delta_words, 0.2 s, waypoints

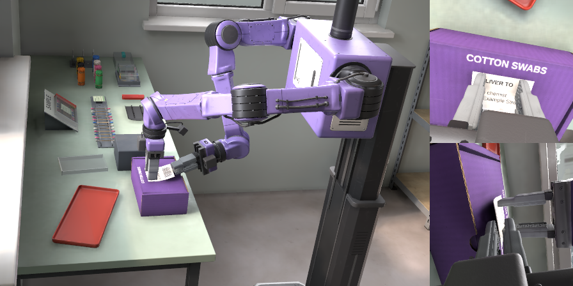R -18 914 1589, -86 25 -44, -24 -97 -9, 10. L -91 923 1570, -1 100 0, -25 0 97, 40. Base. Camera 1011, 5 46 89, 99 -11 0

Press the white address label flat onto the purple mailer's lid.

R right 40 down 3 away 6 tipaway 0 L down 4 tipaway 0 close 1 B500500500
